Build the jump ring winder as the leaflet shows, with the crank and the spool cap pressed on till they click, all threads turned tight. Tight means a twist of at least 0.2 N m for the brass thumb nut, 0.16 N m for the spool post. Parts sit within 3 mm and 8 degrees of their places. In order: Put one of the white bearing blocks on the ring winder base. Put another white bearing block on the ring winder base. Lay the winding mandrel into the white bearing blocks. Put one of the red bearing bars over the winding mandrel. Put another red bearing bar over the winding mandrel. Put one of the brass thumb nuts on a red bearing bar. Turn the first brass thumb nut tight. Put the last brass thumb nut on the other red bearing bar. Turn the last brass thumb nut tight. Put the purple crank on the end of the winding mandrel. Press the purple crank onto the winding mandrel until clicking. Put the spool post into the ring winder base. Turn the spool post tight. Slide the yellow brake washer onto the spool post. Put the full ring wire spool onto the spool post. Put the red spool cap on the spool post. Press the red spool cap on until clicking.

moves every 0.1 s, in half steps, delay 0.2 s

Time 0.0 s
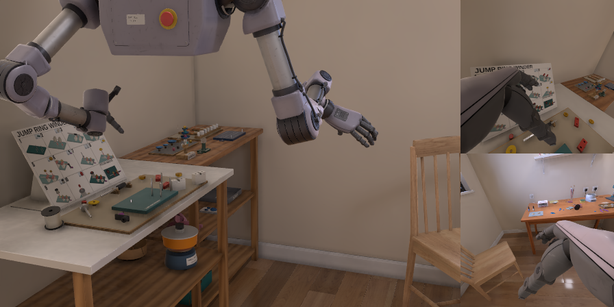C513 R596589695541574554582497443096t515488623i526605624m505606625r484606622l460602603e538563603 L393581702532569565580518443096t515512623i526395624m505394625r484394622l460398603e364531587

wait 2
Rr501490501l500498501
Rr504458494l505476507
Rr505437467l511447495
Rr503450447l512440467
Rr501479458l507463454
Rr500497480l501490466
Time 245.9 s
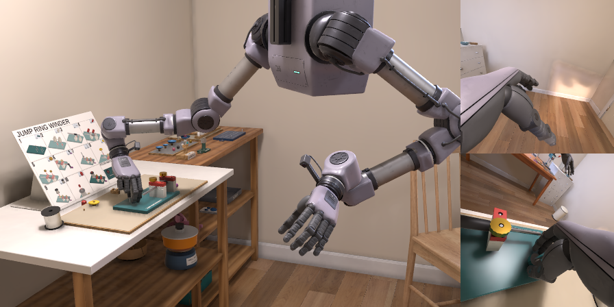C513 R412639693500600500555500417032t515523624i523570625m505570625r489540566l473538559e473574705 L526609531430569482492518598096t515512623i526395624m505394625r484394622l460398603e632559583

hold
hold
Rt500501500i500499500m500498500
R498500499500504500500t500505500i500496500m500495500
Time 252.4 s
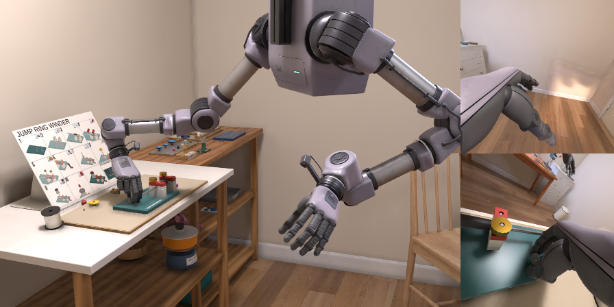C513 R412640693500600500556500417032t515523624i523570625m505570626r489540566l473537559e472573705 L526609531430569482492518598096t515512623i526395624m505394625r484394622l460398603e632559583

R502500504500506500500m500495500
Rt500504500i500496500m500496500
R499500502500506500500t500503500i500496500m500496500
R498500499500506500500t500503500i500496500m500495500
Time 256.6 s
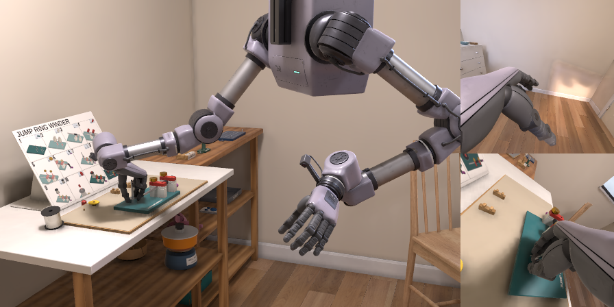C513 R411640693501600500560499580020t516528624i522562625m505564626r488543556l472540551e476578676 L525608531430569482492517598096t515512623i526395624m505394625r484394622l460398603e632559583

R501500498500376500500t499495500i501505500m500505500r500499502l500499502
R500500500502376501500i501506500r500499505l500499504
R500500500501374503500r500497506l501498505
R500498500499376502500t500500501r500498506l500499505
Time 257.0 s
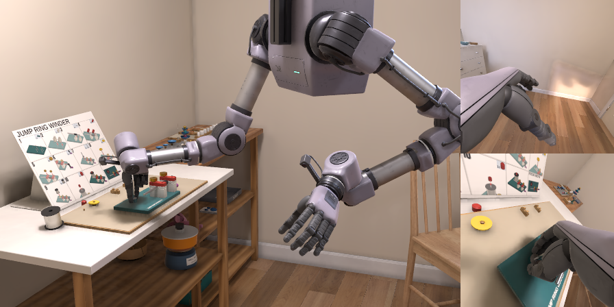C513 R411639693501600499489501599025t516526624i522564625m505567626r488542556l472540551e495589679 L526609531430569482492518598096t515512623i526395624m505394625r484394622l460398603e632559583

R500498500499374502500r500499505l500499504
R500496500499376502500t500501500l500500503
R501498498498374503500
R501496498498376503500r500500501l500500501
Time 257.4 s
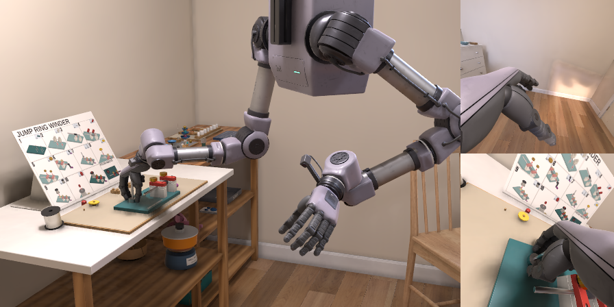C513 R411640693502600500417501556031t515523625i522569625m505569626r489540564l473538557e512594692 L526609531430569482492517598096t515512623i526395624m505394625r484394622l460398603e632559583

R501498498499374502500
R500496500497376501500
R500496500497376501500
R499496502497376501500
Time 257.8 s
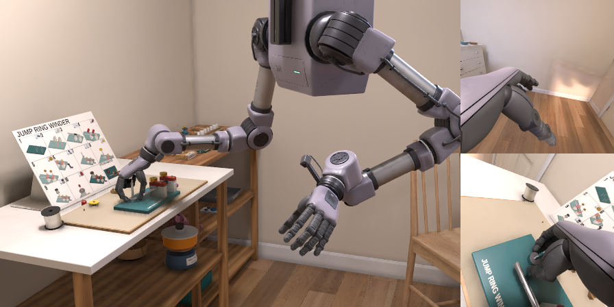C513 R412640693501600502404502471030t515524624i522569625m505569626r489540566l473538559e514589714 L526609531430569482492517598096t515512623i526395624m505394625r484394622l460398603e632559583

R498496499496376500500
R498496499496376500500
R497496501497376501500
R497500501498376499500
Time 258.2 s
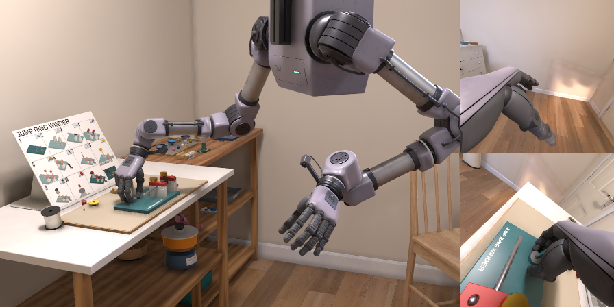C513 R412640693501600502461502408031t515524624i522569625m505569626r489540566l473538559e498581724 L526609531430569482492517598096t515512623i526395624m505394625r484394622l460398603e632559583

R499500497498384499500
R500498496498422499500
R502498497499466497500
hold
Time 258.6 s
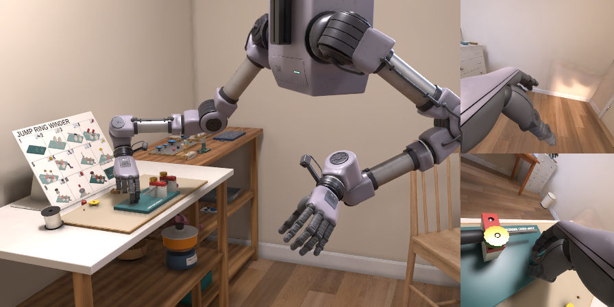C513 R412640693499600500543500410031t515524624i522569625m505569626r489540566l473538559e476575709 L525608531430569482492518598096t515512623i526395624m505394625r484394622l460398603e632559583

hold
R500498500502502501500t500502500m500498500
R501498498502504501500t500505500i500497501m500495500
R502500501502506501500m500495500
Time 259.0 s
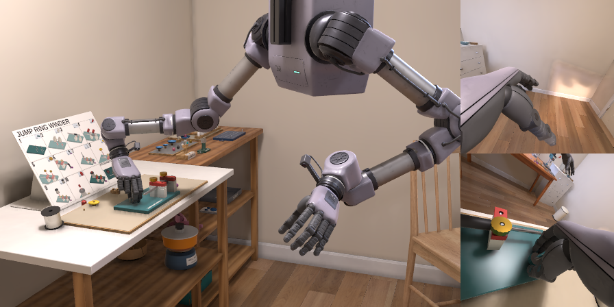C513 R412640693500600500556500417031t515524624i522569625m505569626r489540566l473538559e472573705 L526609531430569482492518598096t515512623i526395624m505394625r484394622l460398603e632559583

R500500500500506500500t500504500i500496500m500494500
R500500500500506500500t500499500i499494500m500494500
R500500500500506500500i499494500m500499500
R500500500500512500500i499495500
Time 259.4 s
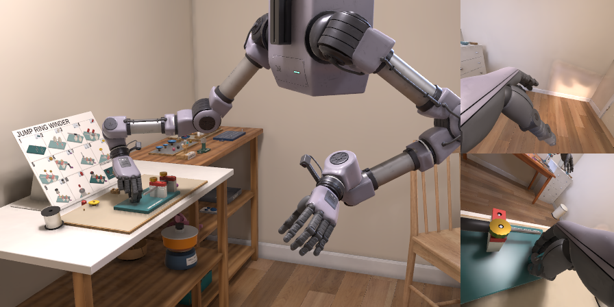C513 R412639693500600501553501415023t515528624i522566626m505564626r489540566l473538559e474574706 L526609531430569482492517598096t515512623i526395624m505394625r484394622l460398603e632559583

R499500502500526500500t500506499i500497499m500496498
R499502502500562500500t501516496i499493497m500491496r500501498l500500498
R499500502502598501500t502524492i499488495m500487494r500500497
R500500500499616502500t503525491i499487495m500486494r500500497l500500497
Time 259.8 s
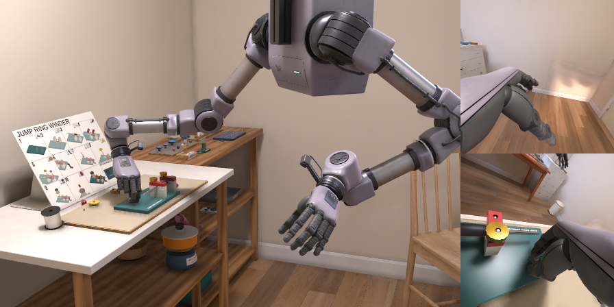C513 R412639693500600501544501410021t515527624i522562626m505563626r489540566l473538559e476575708 L526608531430569482492518598096t515512623i526395624m505394625r484394622l460398603e632559583

R500500500498622503500r500500497
R498500499498624503500r500500497l500500498
R498500499499622502500t503523492r500500497l500500498
R497500501501622503500r500500497l500500498
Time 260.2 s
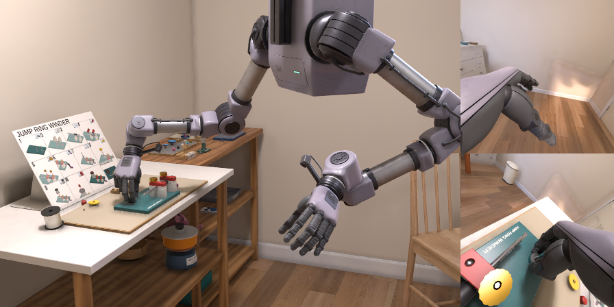C513 R412640692501600501470502405017t515530624i522562625m505562625r489540562l473538556e496580723 L526609531430569482492517598096t515512623i526395624m505394625r484394622l460398603e632559583

R497500501501622503500
R499498502501624503500r500501497l500501498
R499500502501622503500
R499500502503624502500
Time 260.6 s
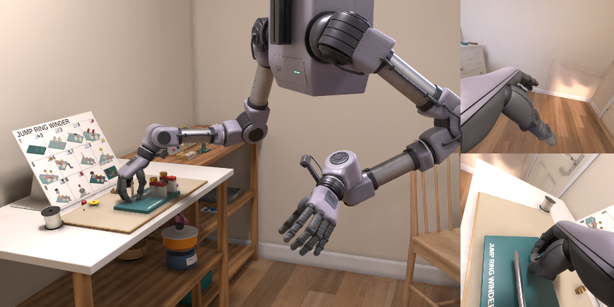C513 R412640692501600500408501460017t515530624i522561625m505562625r489540559l473538554e513588717 L526608531430569482492518598096t515512623i526395624m505394625r484394622l460398603e632559583

R499498502503618502500r500501499l500501498
R499498502503590502500
R499498502502562501500
R501498503503544499500t502520493i499490497m500488495r500501499l500501499
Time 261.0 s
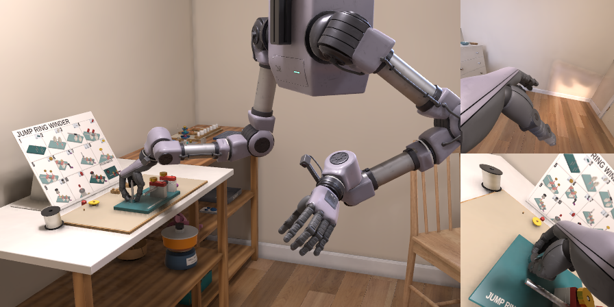C513 R412640692500600499409500542017t515530624i522561625m505562625r488541556l473539552e515594696 L526608531430569482492518598096t515512623i526395624m505394625r484394622l460398603e632559583

R501498503503540499500t501516495i499492498m500490496
R499498502501540498500r500501500l500501500
R501500503500546500500
R501500503500572500500
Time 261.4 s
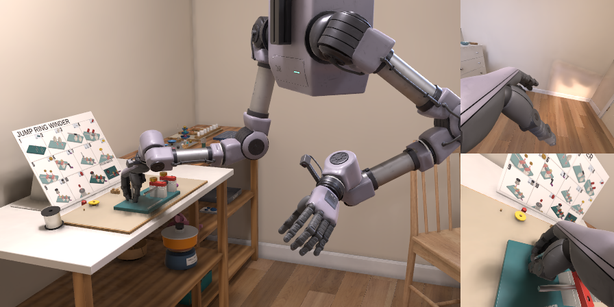C513 R412640692500600500432499573017t515530624i522562625m505562626r488543555l472540550e510593687 L526608531430569482492518598096t515512623i526395624m505394625r484394622l460398603e632559583

R501500503500600500500t502518494
R501500503500616500500t501517495
R501500503500620500500t502520494i499491497m500489495
R501500503500620500500t502522492i499490496m500488494
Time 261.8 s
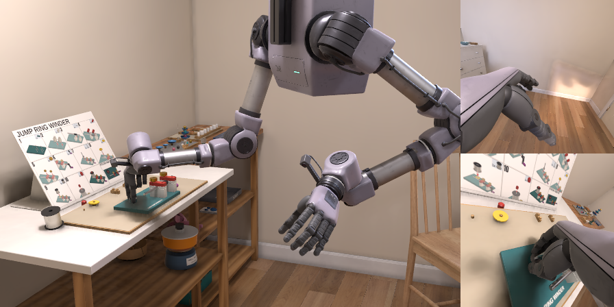C513 R411640693500600500475500597017t515529624i522561625m505561625r488543556l472540551e499590680 L526608531430569482492518598096t515512623i526395624m505394625r484394622l460398603e632559583

R502498501501612498500t503525491i499489496m500487494
R502498501501574498500
R502498501501530498500
R502498501500506500500t503521493i499491497m500488495
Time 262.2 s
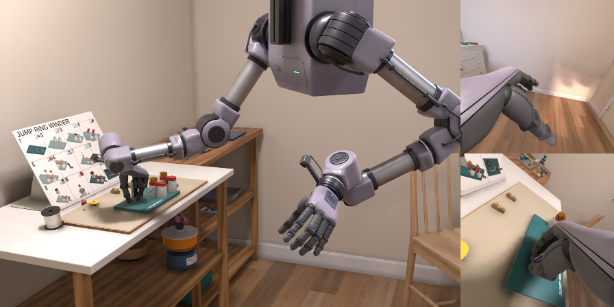C513 R412640693499600501556500583017t514529624i522561625m505561625r488543556l472540551e478579676 L525609531430569482492518598096t515512623i526395624m505394625r484394622l460398603e632559583

Rt504523492i499490496m500487494
Rt503519494i499492497m500490496
R500500500500498500500t501507498i500497499m500497498
R500500500500494500500t499500500i500501500m500501500
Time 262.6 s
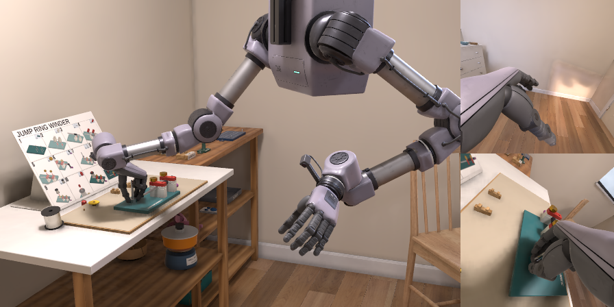C513 R412640693500600501567499575017t514529624i522561625m505561625r488543556l472540551e474577676 L526608531430569482492518598096t515512623i526395624m505394625r484394622l460398603e632559583

R500500500500488500500t500499500
R500498500500478500500i500501500m500501500
R500498500500444500500t500500499m500501500
R501498498500410500500t499498500i500503500m500503500
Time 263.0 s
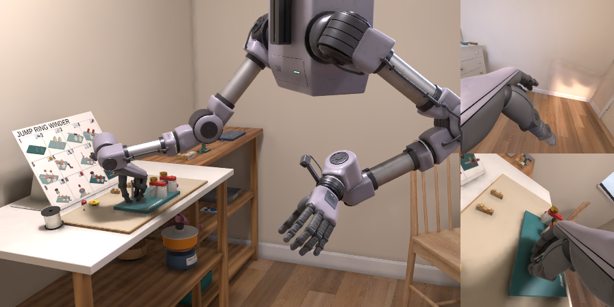C513 R412640693500600501564499577021t514527624i522562625m505563625r488543556l472540551e475577676 L526608531430569482492518598096t515512623i526395624m505394625r484394622l460398603e632559583

R502498497500390500500t500495500i501506500m500507500r500499503l500499502
R501498498500386500500r500498506l501498505
R500500500500386500500t501498500i500504500m500504500r500497507l501497505
R500500500500386500500t500501500r500498506l500498505
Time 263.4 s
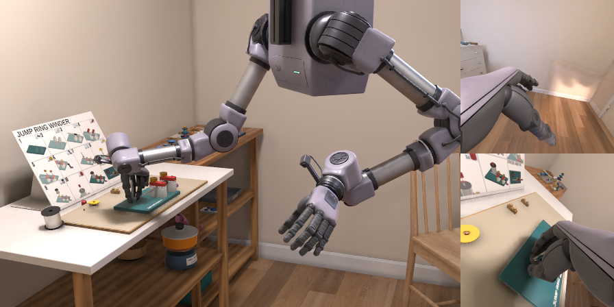C513 R412639693500600500514500599026t514525624i522566625m505566626r488543556l472540551e489586677 L526609531430569482492518598096t515512623i526395624m505394625r484394622l460398603e632559583

R500500500500386500500r500499504l500499504
R500500500499388502500l500500503
R500502500499388502500
R501504498499392502500r500500501
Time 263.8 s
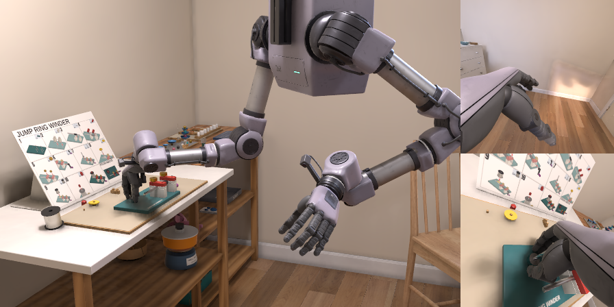C513 R412639693501600501438500578032t515523624i522570625m505570626r489540564l473537558e508593686 L526609531430569482492517598096t515512623i526395624m505394625r484394622l460398603e632559583

R498502499499430502500
R498500499499470502500
hold
hold
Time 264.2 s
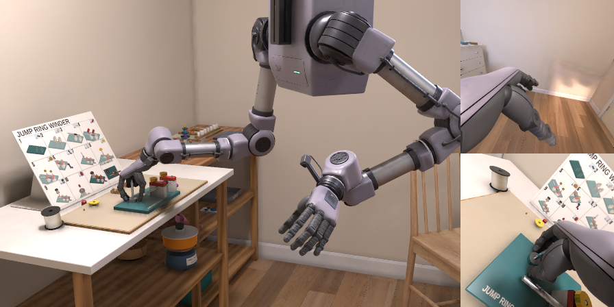C513 R412640693500600502402500522031t515524624i523570625m505570626r489540566l473537559e516593701 L526609531430569482492517598096t515512623i526395624m505394625r484394622l460398603e632559583

R500500500498458499500
R500500500498414499500
R501498503500392500500
R502500501498390499500
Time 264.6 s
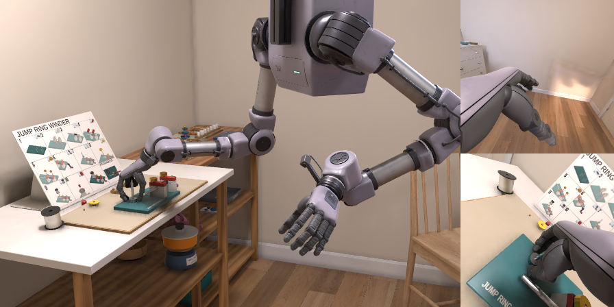C513 R412640692500600501400500509031t515524624i523570625m505570626r489540566l473537559e516592704 L526608531430569482492518598096t515512623i526395624m505394625r484394622l460398603e632559583

R501496498498388499500
R499494502498390499500
R499494502498390499500
R500496500497388498500
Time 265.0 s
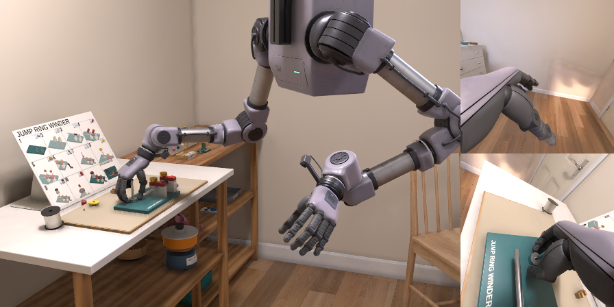C513 R412640692500600502422501437031t515524624i522569625m505570626r489540566l473537559e509585722 L526609531430569482492517598096t515512623i526395624m505394625r484394622l460398603e632559583

R500496500498386496500
R500498500499388497500
R498500499499390497500
R501502498499394497500
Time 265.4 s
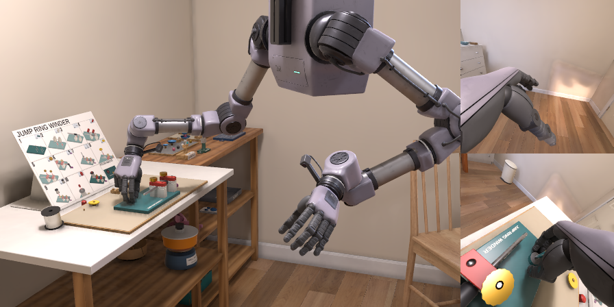C513 R412639693500600501489501401031t515524624i522569625m505570626r489540566l473537559e491579721 L526609531430569482492517598096t515512623i526395624m505394625r484394622l460398603e632559583

R500498496499432497500
hold
R503500502501494498500
hold
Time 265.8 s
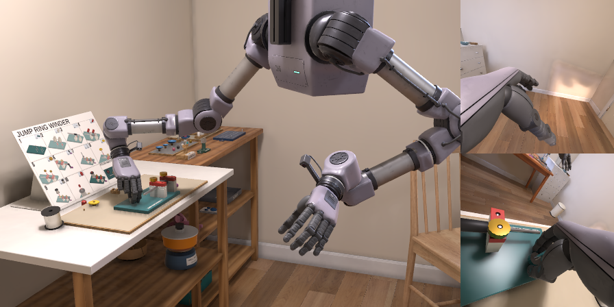C513 R412639692499600500553500415031t515524624i522569625m505570626r489540566l473537559e474574706 L525608531430569482492518598096t515512623i526395624m505394625r484394622l460398603e632559583

R498500499
Rt500501500i500499500m500498500
R498500499t500504500i500496500m500494500
R496498500500502500500t500504500
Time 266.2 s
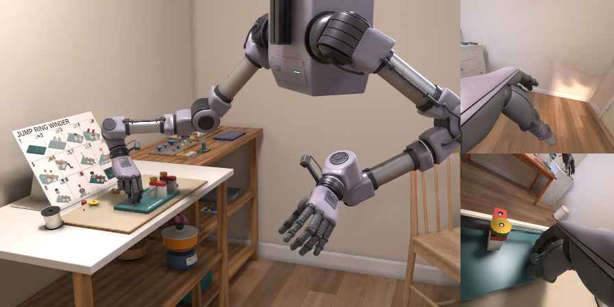C513 R412640693500600500555500417031t515524624i522569625m505570626r489540566l473537559e473574705 L525609531430569482492518598096t515512623i526395624m505394625r484394622l460398603e632559583

R496498500t500504500i500495500m500494500
R499500502500502500500t500504500i500495500m500494500
R499500502500502500500i500501500m500494500
R499500502t501500500i500499500m500499499
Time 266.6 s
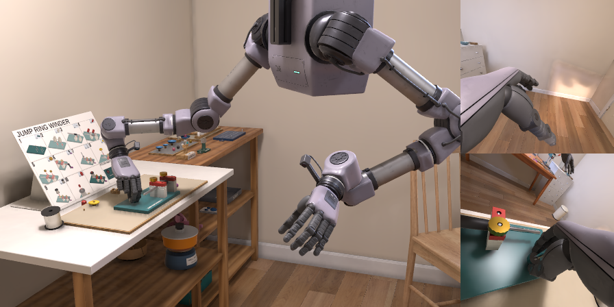C513 R412639693500600500555500416023t515528624i522566625m505564626r489540566l473537559e472573705 L526609531430569482492518598096t515512623i526395624m505394625r484394622l460398603e632559583

R499500502500502500500t502517495i499490497m500492496r500500499l500500499
R500500500500508500500t504532486i498481493m500484491r500500497l500500497
R499500502500530500500t503531487
R499500502500554500500t504531487i498482494m500484493r500500497l500500497
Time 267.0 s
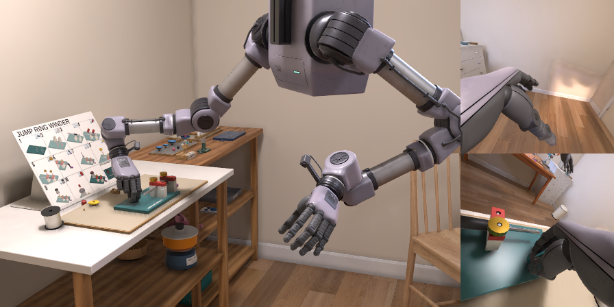C513 R412639692500600500554500416019t515530624i522565626m505562626r489540566l473537559e473573705 L526609531430569482492518598096t515512623i526395624m505394625r484394622l460398603e632559583

R500498500502568501500t505533485i498480493m500483492r500500497l500500498
R500498500501570503500t506537482i498478492m500481490l500500498
R500500500499572502500t507540478i498476490m500479488r500500497l500501498
R499500502499572502500t507542477i498476490m500478488l500501498
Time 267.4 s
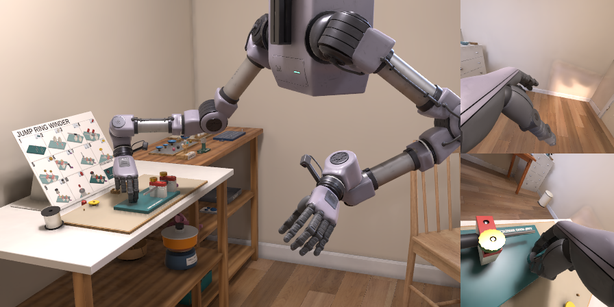C513 R412639693500600501524501403016t514531624i522564625m505561625r489540562l473537555e481577713 L526609531430569482492517598096t515512623i526395624m505394625r484394622l460398603e632559583

R499500502499572502500t507538481i498478491m500480490r500501497l500501498
R498502499499572502500t507537482m500481490l500501498
R498502499500572500500t507533485i498480493m500483492r500501498
R498504499500570500500t507534484i498480492m500483491r500501498l500501499
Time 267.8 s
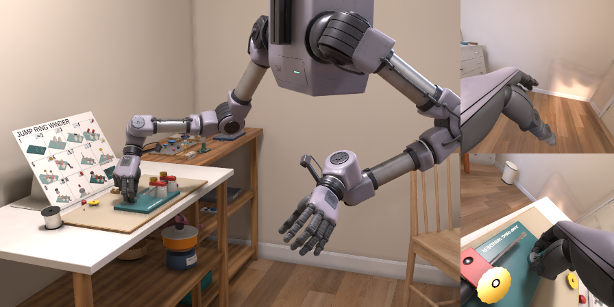C513 R412640693500600501474501403015t513532624i522564625m505561625r489540559l473538553e494580723 L526609531430569482492517598096t515512623i526395624m505394625r484394622l460398603e632559583

R498504499502572501500t508538481i498478491m500481490r500501499l500501499
R500506500502570501500t508542477i498476490m500480489r500502499
R498506499502570501500
R498506499500566500500
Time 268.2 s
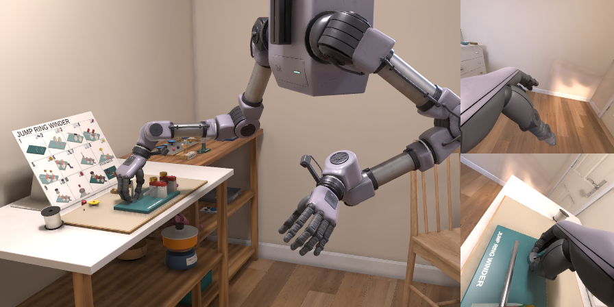C513 R412640693500600500430500429015t514531624i522563625m505560625r488542556l472540551e506584724 L526609531430569482492517598096t515512623i526395624m505394625r484394622l460398603e632559583

R498506499500544500500
hold
hold
hold
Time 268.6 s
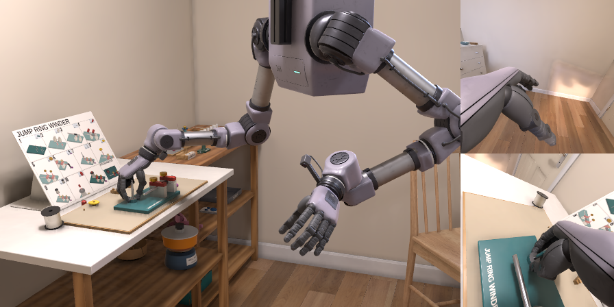C513 R412640693500600500407500464015t513531624i522563625m505560625r488543556l472540551e514588717 L526609531430569482492518598096t515512623i526395624m505394625r484394622l460398603e632559583

R498506499501516498500
R498506499500534500500
R498506499500542500500
R498506499501540498500
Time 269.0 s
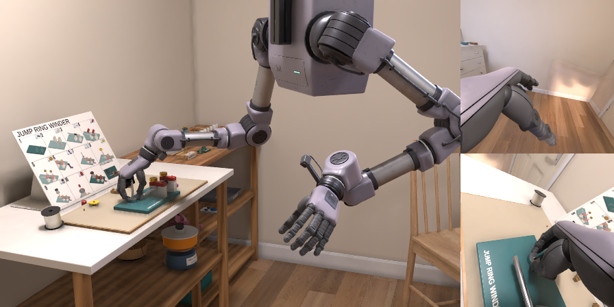C513 R412640693500600500405500469015t513531624i522563625m505560625r488543556l472540551e514589716 L526609531430569482492517598096t515512623i526395624m505394625r484394622l460398603e632559583

R497506498501526498500
hold
R498506499t510543476
hold
